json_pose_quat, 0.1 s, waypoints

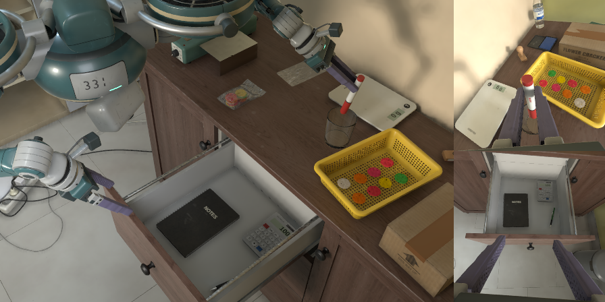R 357 -49 950, -7 53 -85, 98 17 3, 80. L 319 573 1020, 49 60 -63, 71 -70 -12, 16. Camera 1005 -91 1757, -61 28 -74, 42 91 0
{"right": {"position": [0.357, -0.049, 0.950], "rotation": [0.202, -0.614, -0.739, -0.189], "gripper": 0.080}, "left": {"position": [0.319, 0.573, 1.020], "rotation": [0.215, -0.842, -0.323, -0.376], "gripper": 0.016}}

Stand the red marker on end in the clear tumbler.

{"right": {"position": [0.357, -0.049, 0.951]}, "left": {"position": [0.321, 0.573, 0.990], "rotation": [0.215, -0.842, -0.323, -0.375], "gripper": 0.000}}
